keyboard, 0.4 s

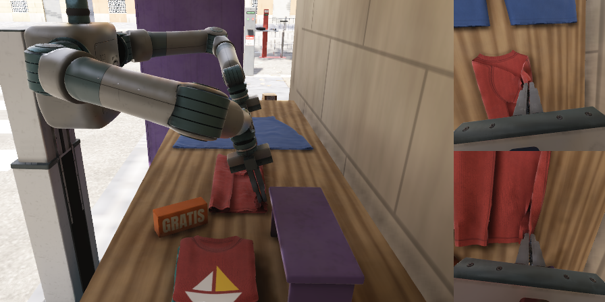R 114 552 948, 30 95 -1, 95 -30 -2, 3. L 105 476 1255, 30 95 0, 95 -30 -2, 3. Base. Camera 593, 0 38 92, 100 -1 0

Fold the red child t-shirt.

R> a13 f3 l6 x3 L> a51 f21 w1 l6 x3
